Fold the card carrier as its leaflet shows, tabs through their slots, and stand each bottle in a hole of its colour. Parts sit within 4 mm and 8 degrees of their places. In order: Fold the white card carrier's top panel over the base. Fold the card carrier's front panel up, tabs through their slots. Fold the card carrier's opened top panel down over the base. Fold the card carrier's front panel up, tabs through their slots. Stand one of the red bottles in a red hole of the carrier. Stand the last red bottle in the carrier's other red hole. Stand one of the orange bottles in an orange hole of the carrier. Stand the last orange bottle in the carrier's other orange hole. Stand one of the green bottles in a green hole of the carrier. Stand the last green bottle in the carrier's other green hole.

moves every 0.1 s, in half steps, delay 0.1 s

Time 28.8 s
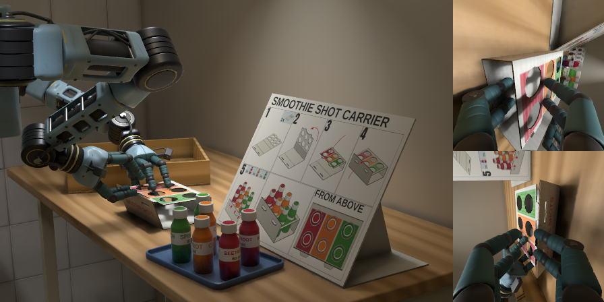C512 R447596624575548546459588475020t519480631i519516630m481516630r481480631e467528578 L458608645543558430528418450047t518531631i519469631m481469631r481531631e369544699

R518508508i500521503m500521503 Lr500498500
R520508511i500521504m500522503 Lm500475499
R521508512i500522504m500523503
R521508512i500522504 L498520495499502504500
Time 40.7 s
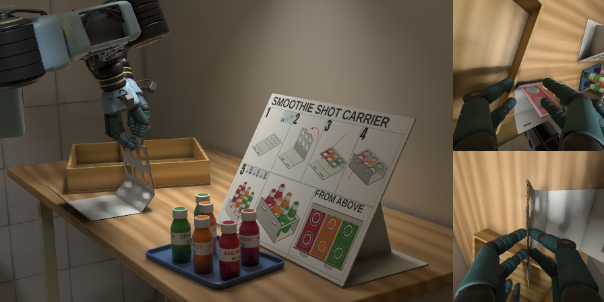C512 R444581661523597512415526455002t519491631i519509631m481509631r481492631e460510585 L442581694525588460547453426044t518530631i519470631m481471631r481529631e353520705

R518496491t500501500i500498499m500498499r500503499
R535494484t500505497i500491495m500490495r500510495
R559492476499498502500t500509495i500484491m500483491r500517491
R577490467t500512494i500480489m500480489r500520489
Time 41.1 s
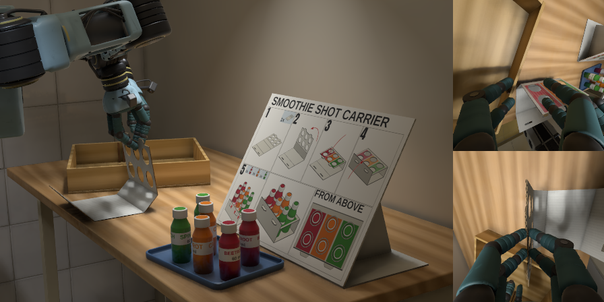C512 R446581660523597512415526455000t519492631i519507631m481507631r481493631e461509584 L442581694525588460547453426045t518530631i519469631m481469631r481531631e353520705

R591492463499496502500i500482490
R598494462497496501500
R600496460497496501500
R601498459
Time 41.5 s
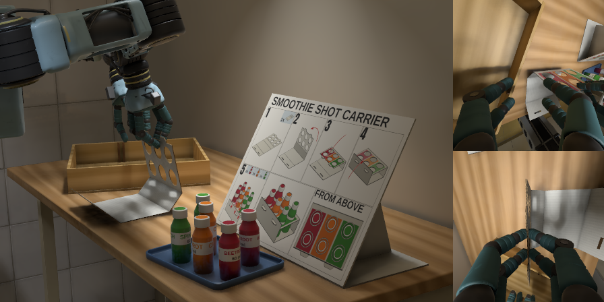C512 R460580655521597512415525453000t519493630i519506631m481506631r481494631e468509576 L442581694525588460547453426045t518530631i519469631m481469631r481531631e353520705

R598500460499498502500
R593502462499498502500e525500458
R583504467499498502500e520504467
R565504470500498500500 L498498493
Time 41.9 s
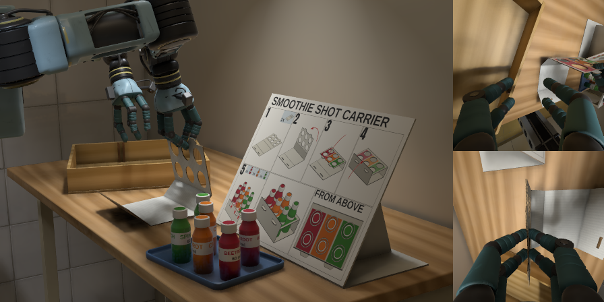C512 R478580648520597512416523451000t519493630i519506631m481506631r481494631e475509566 L442581694525588460547453426045t518530631i519469631m481469631r481531631e353520705

R524506468504498489500 L500500477496500499500
R481508464512498479500 L498506455491500495500
R447510458517500468500 L499510428484502490500
R431514453521500463500 L500516409481502487500
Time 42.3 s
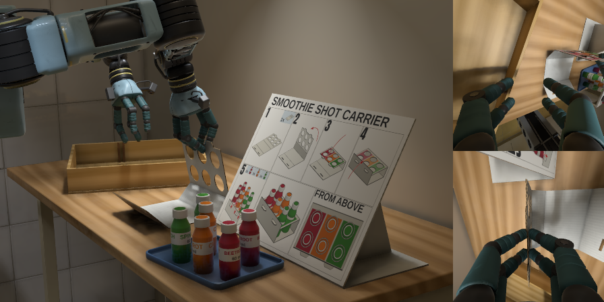C512 R483581644524596514417528451000t519493630i519506631m481506631r481494631e477508562 L442582691526587458547451427045t518530631i519469631m481469631r481531631e352520704

R425520453524500462500 L505526400477502486500
R427526454524500460500 L508540403474502485500
R432534458524500460500 L513556413474502483500
R436538459524500460500 L515566427476502483500
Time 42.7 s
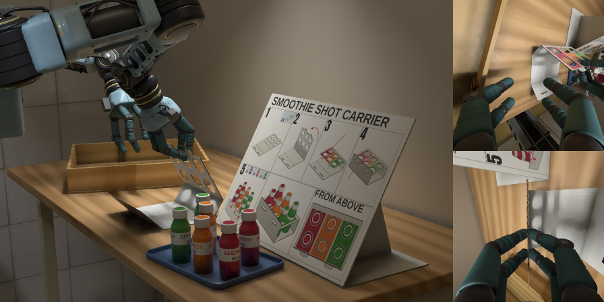C512 R472584637544586526426552456000t519493630i519506631m481506631r481494631e477504560 L443586676531579448542439432045t518531631i519469631m481469631r481531631e351523704

R439544462524500460500 L516564440479502487500
R442548465524500460500e467542571 L514554454482500490500
R451548470522500465500e460550573 L508534469
R460544476519498470500 L503516484495500496500
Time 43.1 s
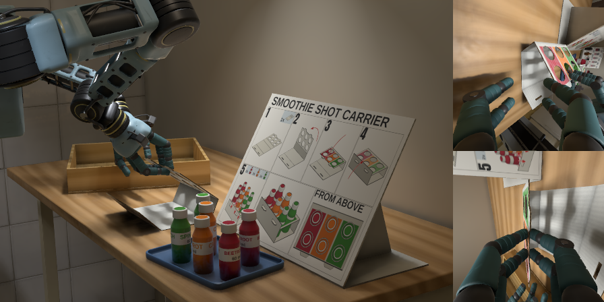C512 R462590631563569537441573465000t519494630i519506631m481506631r481494631e473508569 L445596665536569438536428440045t518531631i519469631m481469631r481531631e354529704

R474530485513498481500 L501504492499500497500
hold
R496506494
hold
